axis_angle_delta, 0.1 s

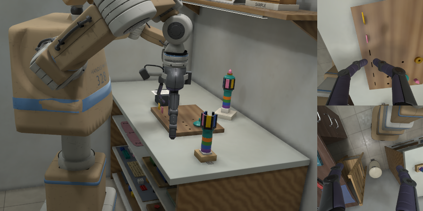R 313 -264 355, 0 0 -100, 0 100 0, 126, tips 0 -74 146, 0 74 147. L 324 628 107, 0 -1 -100, 98 19 0, 12, tips 0 15 145, 0 -14 146. Base. Camera 269 -1119 701, 1 94 -34, 100 1 5

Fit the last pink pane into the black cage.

right position: 0.0 0.0 -0.1; rotation: 0.70 0.68 -0.22 0.1
left position: -1.3 3.5 -1.1; rotation: 0.09 0.01 1.00 5.0; gripper: 1.2; thumb: 0.0 0.0 0.0; index: 0.0 0.0 0.0
base: 0.0 0.0 0.0
